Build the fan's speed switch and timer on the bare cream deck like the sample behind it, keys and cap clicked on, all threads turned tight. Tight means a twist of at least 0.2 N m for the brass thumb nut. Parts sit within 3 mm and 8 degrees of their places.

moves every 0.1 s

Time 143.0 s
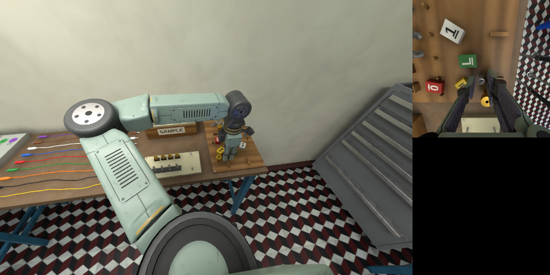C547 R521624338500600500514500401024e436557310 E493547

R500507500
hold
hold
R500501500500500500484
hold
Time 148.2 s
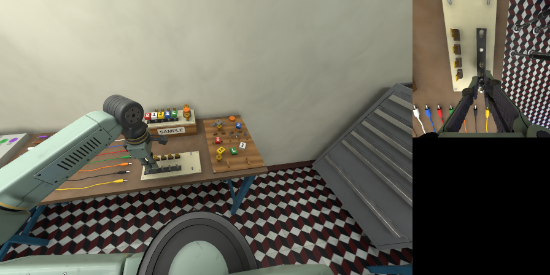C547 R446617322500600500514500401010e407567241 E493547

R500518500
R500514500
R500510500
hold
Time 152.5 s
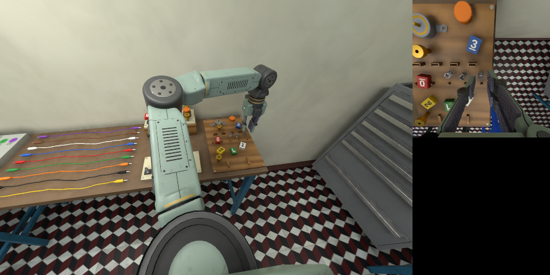C547 R549617373500600500599500514024e471552329 E493547

hold
hold
R500502500
R500505500
R499512500
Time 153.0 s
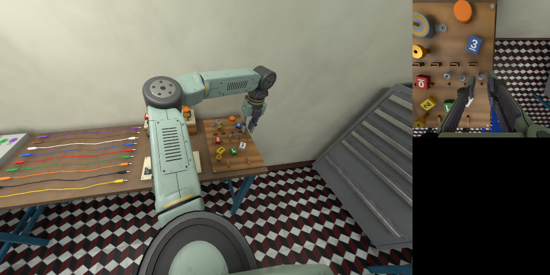C547 R549618374500600500599500514024e471552329 E493547

R500517501
R500518501
R500514500
hold
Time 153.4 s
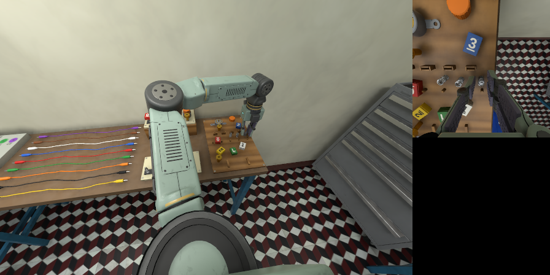C547 R549625374500600500599500514024e470555330 E493547

R500502500
hold
hold
R500500500500500500484
hold
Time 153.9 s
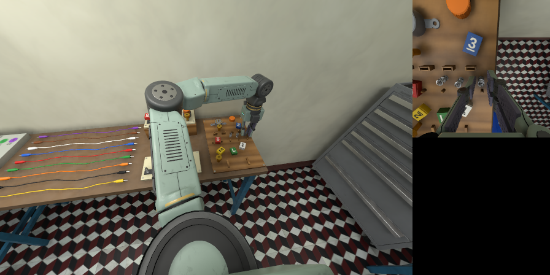C547 R549625374500600500599500514021e470555330 E493547

hold
hold
hold
hold
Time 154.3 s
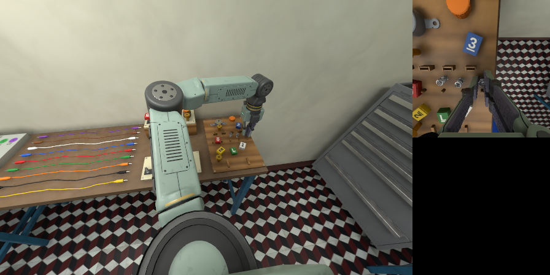C547 R549625374500600500599500514010e470555330 E493547

R500500500500500500496
hold
hold
R500500500500500500504
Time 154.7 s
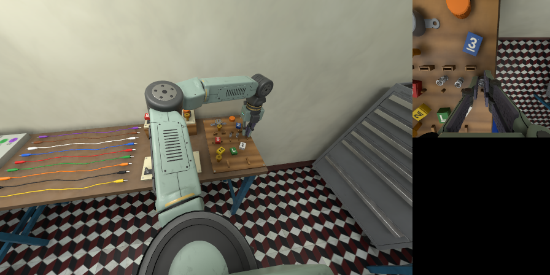C547 R549625374500600500599500514010e470555330 E493547

hold
hold
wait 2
R500493500
R500486500
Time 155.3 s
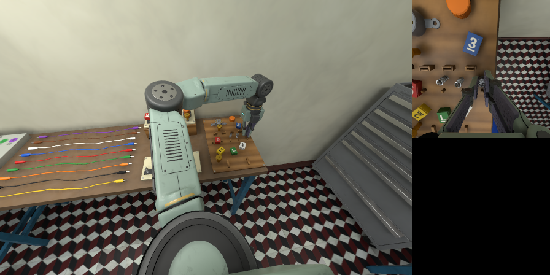C547 R549624373500600500599500514010e470555330 E493547

R498476499
R495470497500502500500
R488471494500506500500
R480477490500509500500
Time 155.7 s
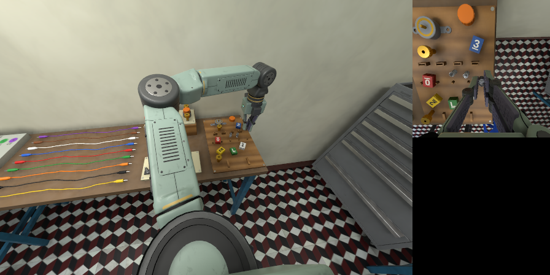C547 R547613372500600500599500510010e468550328 E493547

R469487484499514500500
R460495479499519500500
R450500473499524500500
R446500471499526500500e448507470
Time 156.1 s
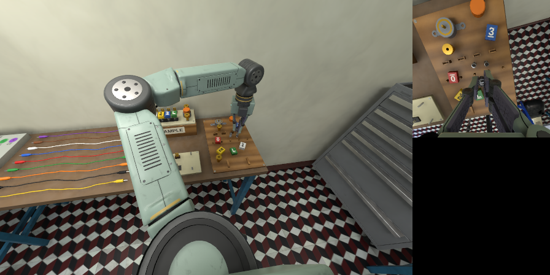C547 R531610364501600501599500485010e452548320 E493547

R441501468499528501500e446510464
R439501467499529501500e447512459
R440501468499528501500e450513455
R439500467499529500500
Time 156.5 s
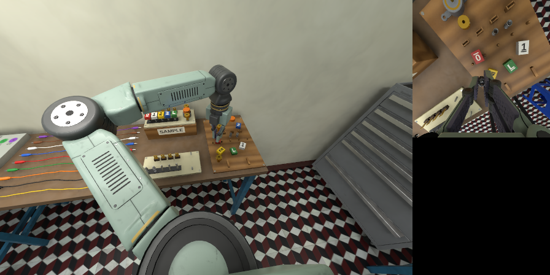C547 R507610351500600501585500447010e430553303 E493547

R439500468499529500500
R440501468499528501500
R439501467499529501500
R441500468499528501500
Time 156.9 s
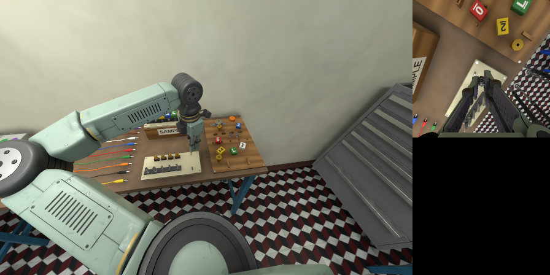C547 R482610338500600501557500418010e414561279 E493547

R444500470499527501500e481507438
R449501473499524501500e487501440
R457501477499520500500e494493447
R465501481499517500500e498495459
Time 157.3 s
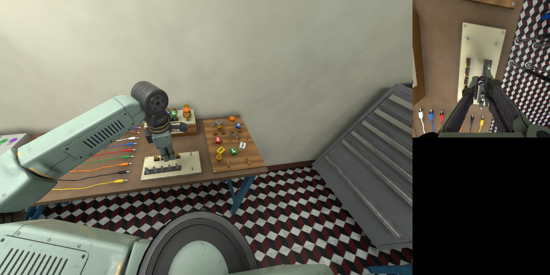C547 R461610327501600501526501403010e408563255 E493547

R477502488499511501500e498499473
R485504492499507501500e499504486
R493508497
R497510499500501500500
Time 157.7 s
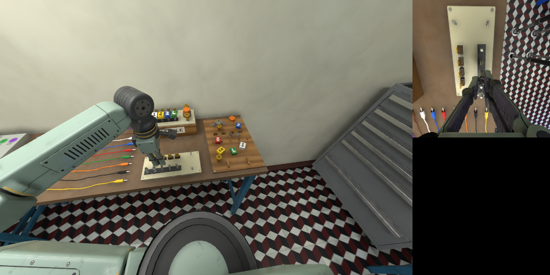C547 R454612323500600500514500401010e407563247 E493547

R500507500
hold
hold
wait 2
R500501500
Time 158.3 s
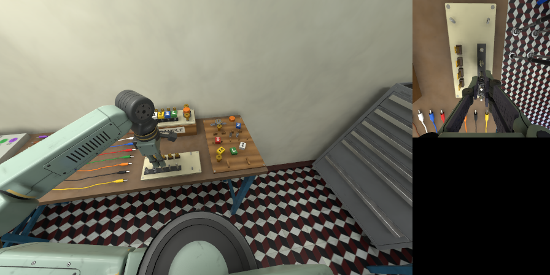C547 R454614323500600500514500401010e407564247 E493547

R500503500500501500500
R500509500
R500515500
R500518500
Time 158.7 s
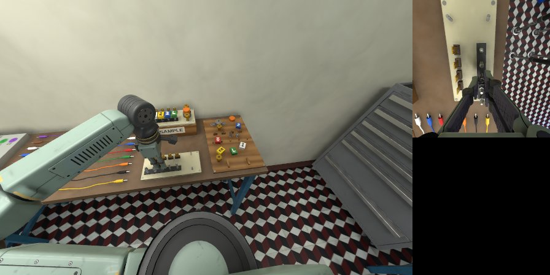C547 R454618323500600500513500401010e407566247 E493547

R500518500
R500514500
R500509500
R500504500
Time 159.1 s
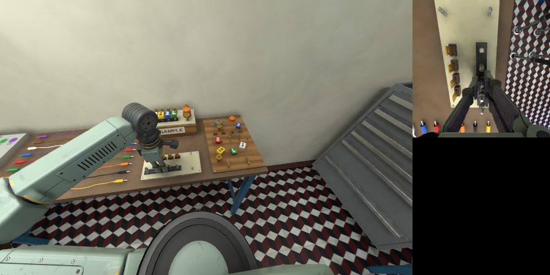C547 R454623323500600500513500401010e406569246 E493547

hold
hold
R500501500500500500512
hold
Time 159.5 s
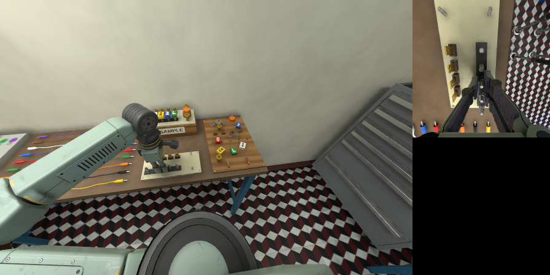C547 R454623323500600500513500401013e406569246 E493547

hold
hold
hold
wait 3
R500493500
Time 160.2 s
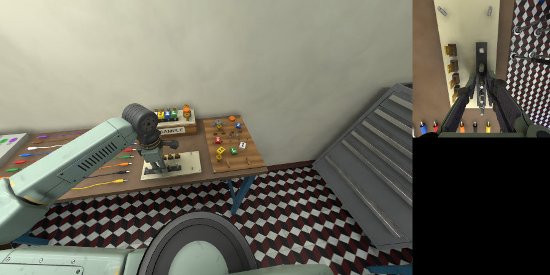C547 R454623323500600500513500401022e406569246 E493547

R500486500
R501478501500499500500
R504475503500498500500
R511479507500496500500
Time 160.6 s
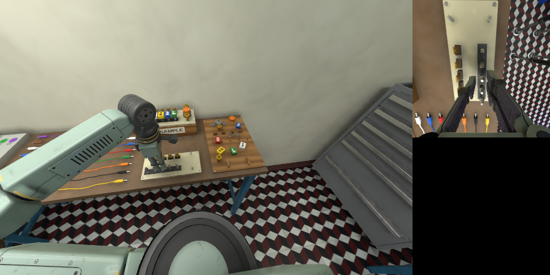C547 R454615323500600500515500401022e407565247 E493547

R519487512500493500500
R530494519500488500500
R539498526500484500500
R548500531500481500500
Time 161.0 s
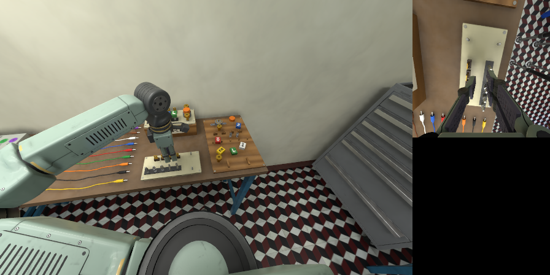C547 R466612331500600500530500405022e409559261 E493547

R555500535500479500500
R556501536500478500500
R558500537501477499500
R558500538501477499500
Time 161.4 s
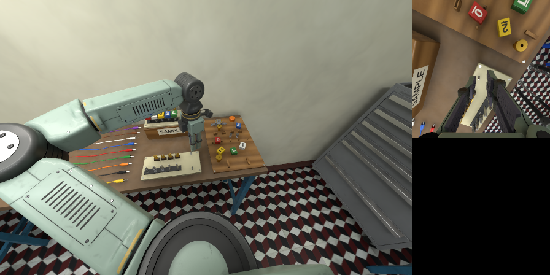C547 R489612345500600499558500418022e420550287 E493547

R557500537501477499500e537503558
R556500536501477500500e539509555
R555501535501478500500
R553500534501479500500
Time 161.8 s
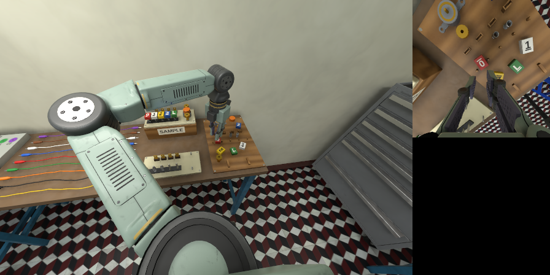C547 R512612360500600499581500441022e438551310 E493547

R547500530501481500500
R537505525501485499500
R526510518501490499500
R514513511501494499500
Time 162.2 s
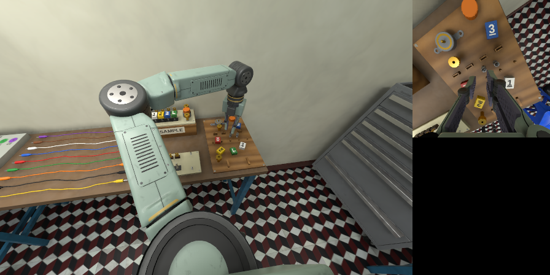C547 R528614370500600499592500460022e453551321 E493547

R507512505501497500500
R502508502
hold
hold
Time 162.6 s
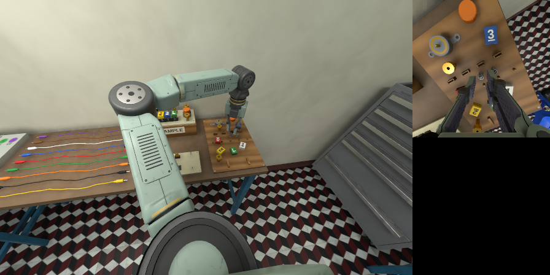C547 R530617371500600500593500463022e454552322 E493547

hold
hold
R499502500
R499505499
R499512499
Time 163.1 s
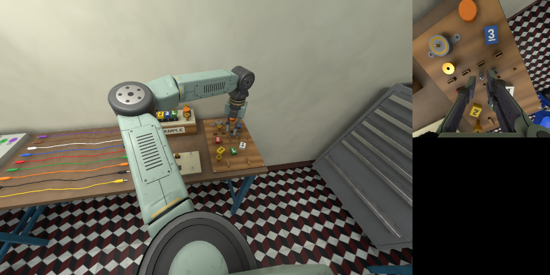C547 R530618371500600500593500462022e454552322 E493547

R499518500
R500518500
R500514500
hold
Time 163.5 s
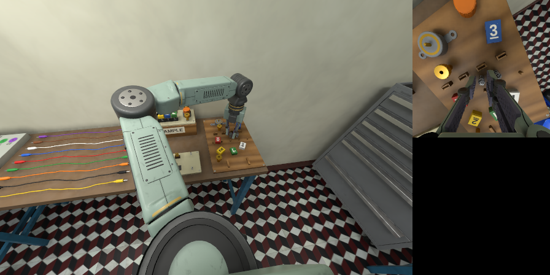C547 R530624371500600500593500462022e454555323 E493547

R500502500
hold
hold
R500500500500500500486
hold
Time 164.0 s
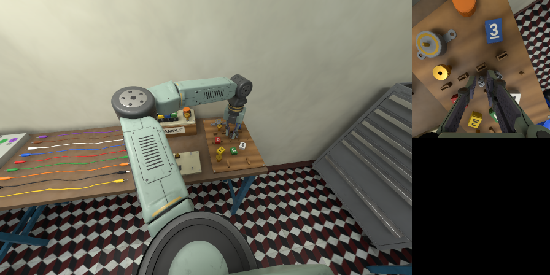C547 R530625371500600500593500462020e454556323 E493547

hold
hold
hold
hold
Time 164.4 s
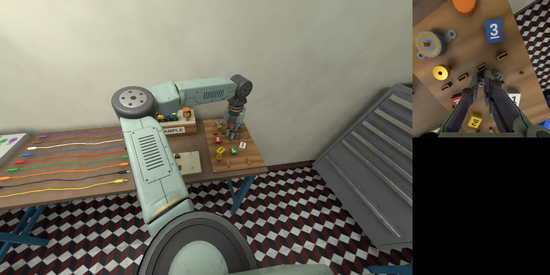C547 R530625371500600500593500462011e454556323 E493547

R500500500500500500495
hold
hold
hold
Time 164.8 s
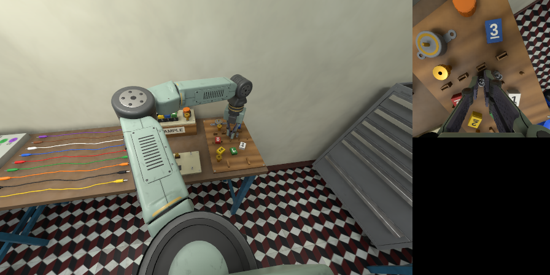C547 R530625371500600500593500462010e454556323 E493547

hold
hold
R500494500
R500487499
R499477499
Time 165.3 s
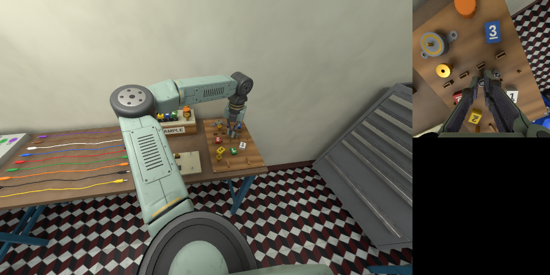C547 R530621371500600500593500462010e454554323 E493547

R497470499500501500500
R492470495500503500500
R484475489500507500500
R472486480500512500500
